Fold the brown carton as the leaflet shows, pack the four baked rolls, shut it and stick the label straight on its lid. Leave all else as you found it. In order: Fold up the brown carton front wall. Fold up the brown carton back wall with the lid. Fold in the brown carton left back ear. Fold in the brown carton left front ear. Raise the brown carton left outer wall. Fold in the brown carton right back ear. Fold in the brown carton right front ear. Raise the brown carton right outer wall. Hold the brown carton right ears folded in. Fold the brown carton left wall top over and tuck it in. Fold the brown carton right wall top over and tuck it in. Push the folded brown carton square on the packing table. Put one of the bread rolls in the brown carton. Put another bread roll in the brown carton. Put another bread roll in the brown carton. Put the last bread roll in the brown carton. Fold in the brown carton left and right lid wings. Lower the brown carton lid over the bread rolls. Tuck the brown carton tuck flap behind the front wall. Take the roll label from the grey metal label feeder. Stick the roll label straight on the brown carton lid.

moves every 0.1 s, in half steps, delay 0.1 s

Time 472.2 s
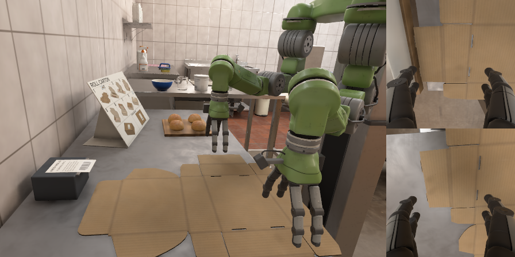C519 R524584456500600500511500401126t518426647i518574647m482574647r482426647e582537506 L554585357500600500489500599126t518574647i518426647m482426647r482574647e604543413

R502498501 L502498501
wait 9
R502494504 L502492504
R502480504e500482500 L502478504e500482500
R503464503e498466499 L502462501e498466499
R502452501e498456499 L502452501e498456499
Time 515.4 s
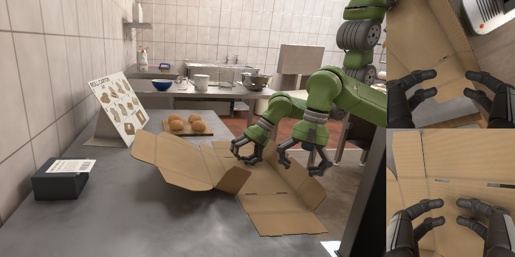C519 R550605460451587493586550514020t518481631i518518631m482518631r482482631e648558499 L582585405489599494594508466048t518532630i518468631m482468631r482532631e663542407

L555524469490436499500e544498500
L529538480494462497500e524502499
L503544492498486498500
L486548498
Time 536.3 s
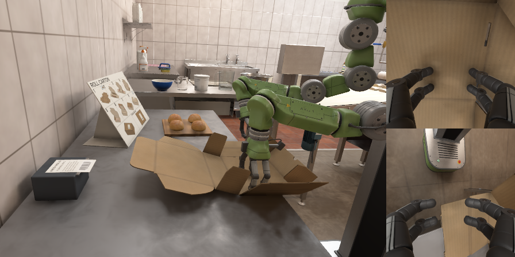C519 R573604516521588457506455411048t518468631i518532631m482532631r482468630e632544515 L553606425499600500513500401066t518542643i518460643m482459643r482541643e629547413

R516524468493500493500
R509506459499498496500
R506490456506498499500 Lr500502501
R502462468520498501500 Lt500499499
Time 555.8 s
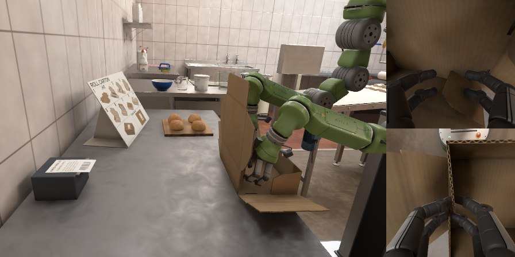C519 R556598475499600500511500401000t517499642i518512646m482504642r482491645e629552496 L547600428460589523508529404048t518532631i518468631m482468631r482533631e648557408

L527480467482498500500r500499500e518504500
L538464457474500501500e524504499
R506512501 L539450461474502499500e520498501
L536436469476504499500
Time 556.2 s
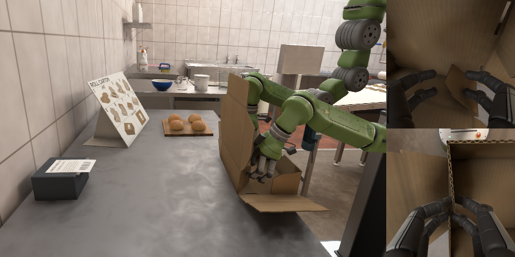C519 R556598475499600500511500401000t517499642i518512646m482504642r482491645e629552496 L551596424459590516507521403048t518532631i518468631m482468631r482532630e651557408

L534432468480506497500
L530442454489504492500
L529458435496502487500
L526466425498498484500
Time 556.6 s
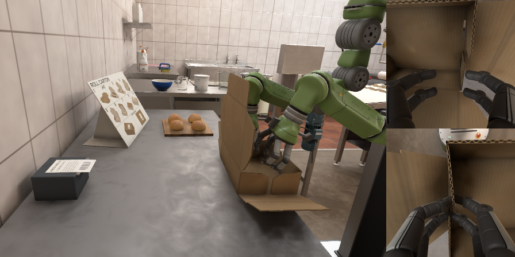C519 R556598474499600500511500401000t517499642i518512646m482504642r482491645e629552496 L557584417461592506505509400048t518532631i518468631m482468631r482532630e653554408

L526468423500498484500
L526466423500498484500
L526468423500496484500
L526468427500496484500
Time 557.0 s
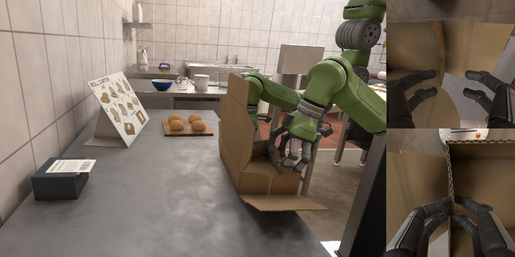C519 R556598474499600500511500401000t517499642i518512646m482504642r482491645e629552496 L564576399472596506506508401048t518532631i518468631m482468631r482532630e650549404

L525470431498498484500
L516480458
L506492487
hold
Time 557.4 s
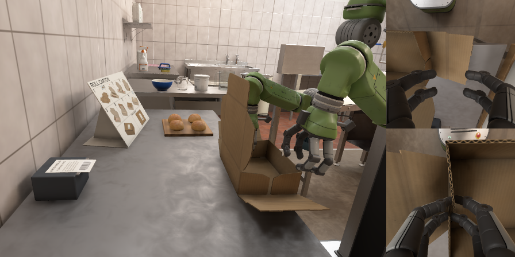C519 R556598474499600500511500401000t517499642i518512646m482504642r482491645e629552496 L569570385481598505509507401048t518532631i518468631m482468631r482532630e647542400

hold
L505510460501500494500t500502503i500497504m500497504r500504504
Re502506500 L511520419504500488500t500505508i500493511m500491512r500509512e480480469
L511526399504500484500t500512515i500487515m500487515r500513515e473478460
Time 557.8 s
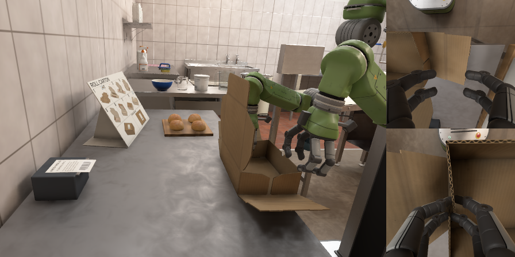C519 R556598475499600500511500401000t517499642i518512646m482504642r482491645e629552496 L569571382483598505509507401049t518532631i518467632m482467631r482532631e646541399

Re502506500 L511526399502500486500t500518512i500489510m500489510r500511510e473476458
L513528403502500486500t500520507i500483505m500484505r500516505
L514530409502502488500t500519502i500482502m500482502r500518502
L515544429503502492500t500518500i500480501m500480501r500520501
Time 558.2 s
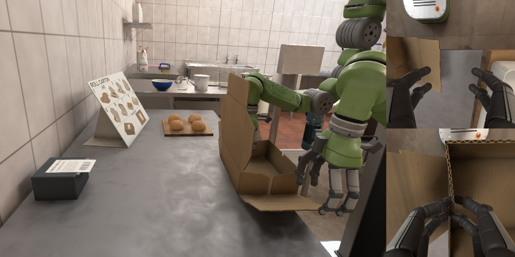C519 R556598474499600500511500401000t517499642i518512646m482504642r482491645e629552496 L572577360494599509510509401083t518551647i518452646m482451646r482548646e640536390

L515558450505500495500t500516500i500481500m500482500r500519500
L512568469506500499500t500512500
L510568483506500501500
L511566495506498501500r500506498
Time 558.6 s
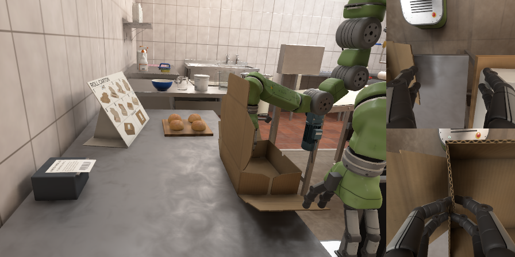C519 R556598474499600500511500401000t517499642i518512646m482504642r482491645e629552496 L574588348499599514509514401126t518573647i518427647m482428647r482569648e638539383

L507556507t500499500r500505498
L503536523502500502500
L501522534
L500520528r500498501
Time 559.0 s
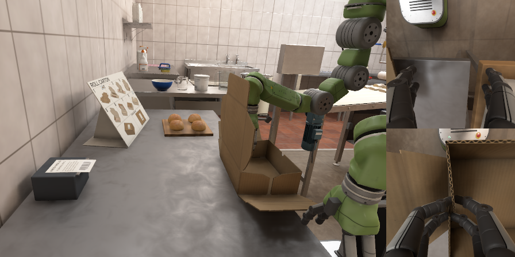C519 R556598474499600500511500401000t517499642i518512646m482504642r482491645e629552496 L576599349498599515509515402126t518578645i518426646m482426647r482577645e639544384

Lt500491503r500494503
Lt500488504r500492504
Lt500487505r500490505
L502510512510500499500t500486505i500503500m500503500r500488504
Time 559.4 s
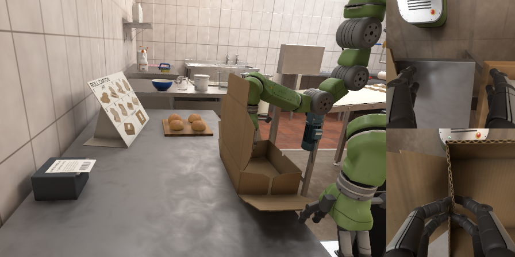C519 R556598474499600500511500401000t517499642i518512646m482504642r482491645e628552496 L575599351498599513509513401126t518581643i518426646m482426647r482581644e640545385

L501490524514500500500t500484504i500509500m500508500r500484503
L499466538520500501500t500482503i500512500m500511500r500482502
L498448544520500503500t500487501i500511500m500511500r500487501
L498442546516500502500t500493500i500510500m500511500r500489500
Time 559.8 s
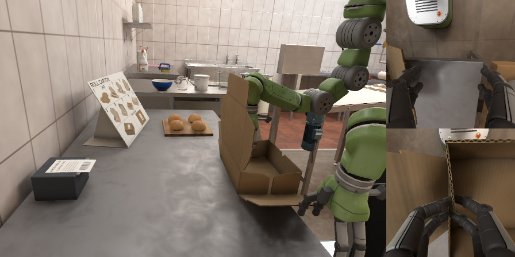C519 R556598474499600500511500401000t517499642i518512646m482504642r482491645e629552496 L575595356498598520510520403111t518564647i518437647m482436647r482564647e640543386

L497446552516500500500t500496500i500511500m500511500r500488500
L494450560516502500500t500496500i500511500m500511500r500489500
L493458566514500502500t500495500i500510500m500511500r500489500
L495464570512500502500t500492500i500510496m500511496r500489496
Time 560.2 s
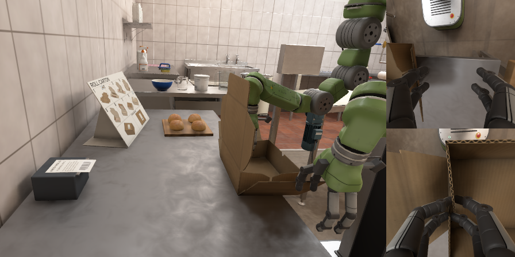C519 R556598474499600500511500401000t517499642i518512646m482504642r482491645e629552496 L574585366497596529509530405093t518558647i518449647m482448647r482552647e641537388

L495468572510500499500t500491500i500504500m500504500r500495500
L494470574t500490499i500504496m500504496r500495496
L494474574500500500500t500491497r500498498
L494478576494500499500t500497500i500510497m500511497r500489497e508504529
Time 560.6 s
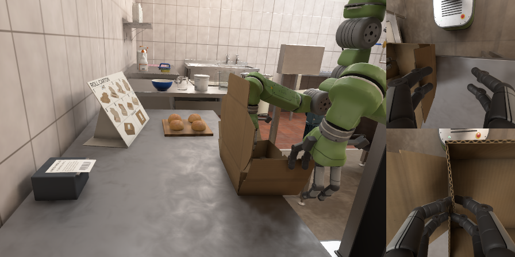C519 R556598474499600500511500401000t517499642i518512646m482504642r482491645e629552496 L573577383497593536509536407072t518546646i518458644m482458644r482542644e643532393

L495480570488500498500t500483498i500525493m500526493r500475493e506502529
L494482564484500498500t500474496i500536488m500536488r500464488
L494486562480500499500t500481497i500522493m500523493r500478493
L496496562478500499500t500512498i500475505m500478505r500522505
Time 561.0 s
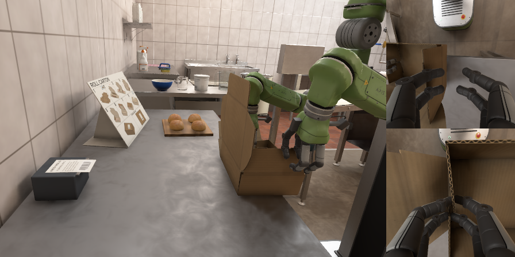C519 R556598474499600500511500401000t517499642i518512646m482504642r482491645e629552496 L571573397497596526509527404021t518524643i518487635m482486635r482514635e645532399

L496506558476500499500i500460509
L495514554476500497500i500458506
L496524548480500497500i500471500
L496534542484500498500t500500499i500481498
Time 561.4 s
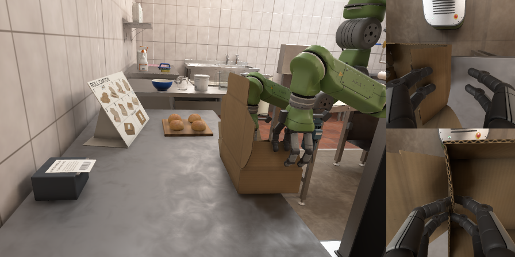C519 R556598474499600500511500401000t517499642i518512646m482504642r482491645e629552496 L570575408499600509510509401070t518540643i518455643m482461643r482539643e645533405

L498542534488500500500i500488499r500501500
L499548524492500501500t500501500i500494499
L500552514494500499500t500501501i500499500
L501554506i500504500
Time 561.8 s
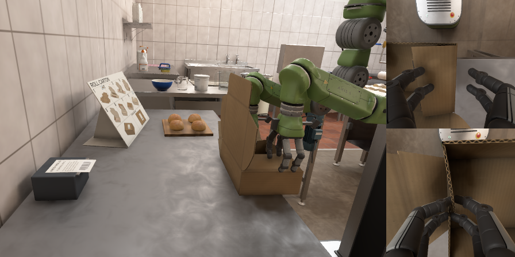C519 R556598474499600500511500401000t517499642i518512646m482504642r482491645e629552496 L570584414500600501510501400081t518541642i518444642m482459643r482541643e645537409

L502554498i500509501
L503550492i500513501
L501532492i500511501e504522499
Re502498500 Li500508500e500518500
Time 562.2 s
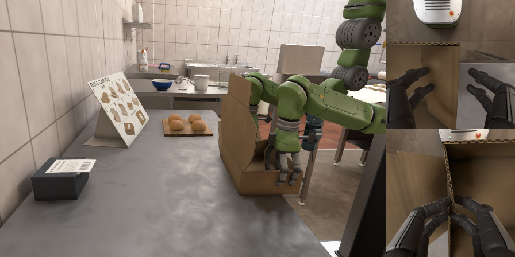C519 R556598474499600500511500401000t517499642i518512646m482504642r482491645e629552496 L570594414500600500510500400072t518541643i518453643m482459642r482541643e645542409

hold
hold
Li500503500
L502502500t500498497i500502500r500497496
L506504501499500492500t500495493r500495493
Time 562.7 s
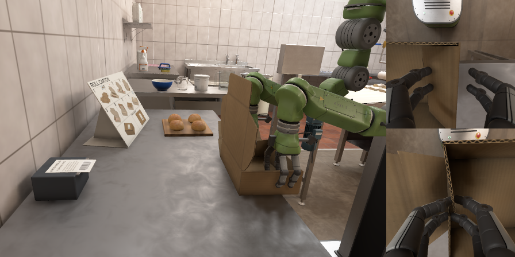C519 R556598475499600500511500401000t517499642i518512646m482504642r482491645e629552496 L570595414500600500510500400068t518541643i518457643m482458643r482541643e645545409

L510508499500500482500
L512512500501500476500t500497495r500496493
L512512502503500476500m500502500r500496494
L510512501503500478500r500496495
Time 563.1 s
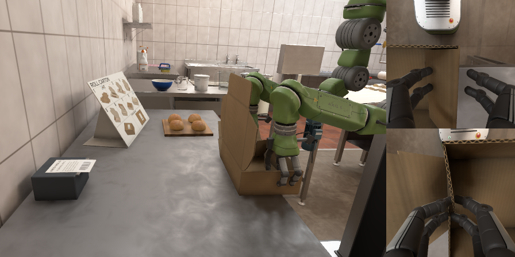C519 R556598474499600500511500401000t517499642i518512646m482504642r482491645e629552496 L571596414508600501510500400062t518536637i518458643m482457643r482536636e641542409

L510510499501500478500t500499499r500496498
L510510497501500478500t500498498r500496499
L510510497501500478500t500498497r500495500
L510512497501502476500r500495500
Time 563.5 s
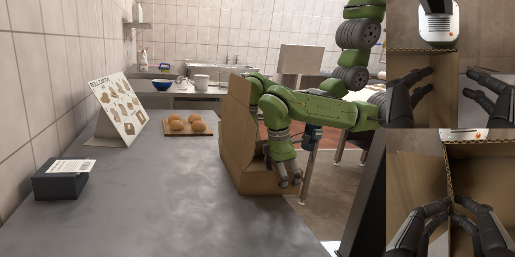C519 R556598474499600500511500401000t517499642i518512646m482504642r482491645e629552496 L574599414527596503510500401060t518534634i518459643m482457642r482530631e634538408

L509512495501502476500t500499498r500495500
L509512493501500478500r500495500
L509510493501500480500t500499499r500495500
L507506495502500488500r500495500
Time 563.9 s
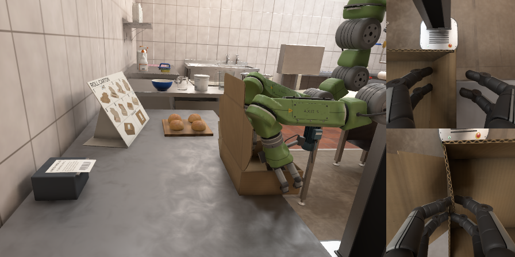C519 R556598474499600500511500401000t517499642i518512646m482504642r482491645e629552496 L576601413543590504509500400058t518533631i518459643m482457642r482524631e625533408

L502502498t500502504r500495500
Lt500504505r500495500
Lr500495500
Lr500495500
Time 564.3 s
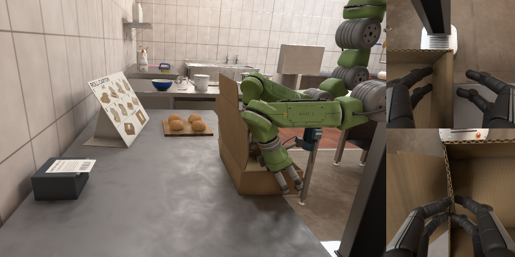C519 R556598475499600500511500401000t517499642i518512646m482504642r482491645e629552496 L577602412548588505509501400059t518534633i518459643m482457642r482519631e622532408

Lr500495500
Lr500495500
Lr500495500
Lr500495500
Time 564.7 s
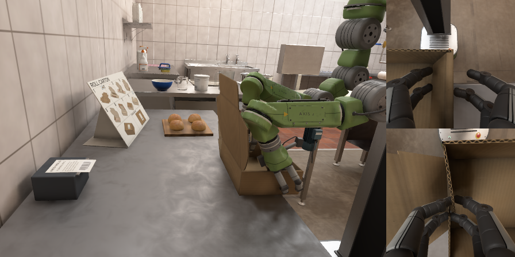C519 R556598474499600500511500401000t517499642i518512646m482504642r482491645e629552496 L577602412548588505509501400062t518536636i518459643m482457642r482513631e622532408

Li500501500m500503500r500499500
L502500500498500498500t500497500i500506500m500508500r500497498
L502502500t500493498i500512498m500514498r500493495
L500504498500500498500t500491498i500517497m500520497r500490494
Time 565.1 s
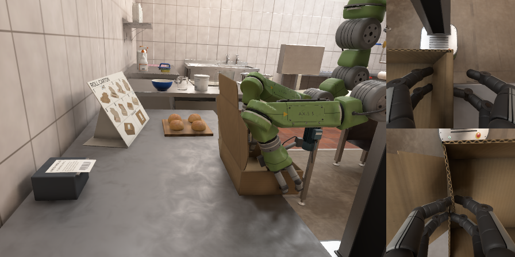C519 R556598474499600500511500401000t517499642i518512646m482504642r482491645e629552496 L577602412548587505509500400057t518535636i518462643m482458642r482510631e622532408

L500504498500500498500t500493498m500517497
L500502498500500498500i500507498m500512497
L502504498500500498500t500499499r500492496
L502506498500500498500
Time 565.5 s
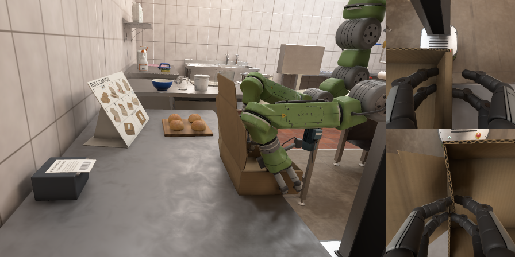C519 R556598474499600500511500401000t517499642i518512646m482504642r482491645e629552496 L577602412550587505510500400039t518526633i518471641m482466641r482508629e621531408

L502506498501500496500
hold
hold
hold
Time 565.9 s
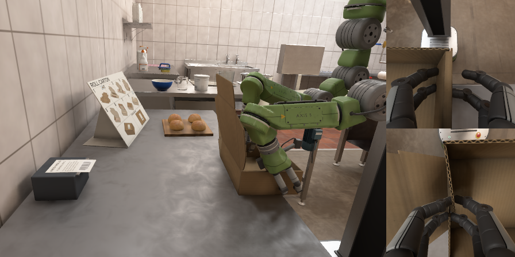C519 R556598475499600500511500401000t517499642i518512646m482504642r482491645e629552496 L577603412551586506510501401039t518527633i518471641m482466641r482508628e620531407

L502504498
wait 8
L502500498498502502500t500498500i500508498m500513497r500491495
L502498498t500495499i500513496m500519495r500487493
L502498498498500502500i500514496m500519495
Lt500497499i500513496r500487492
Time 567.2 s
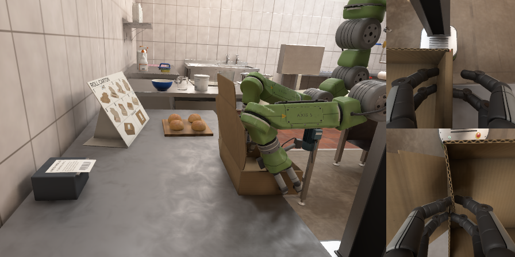C519 R556598474499600500511500401000t517499642i518512646m482504642r482491645e629552496 L577602411550587505510500400035t518523632i518473640m482468641r482508629e621531407

L502498498
hold
hold
hold
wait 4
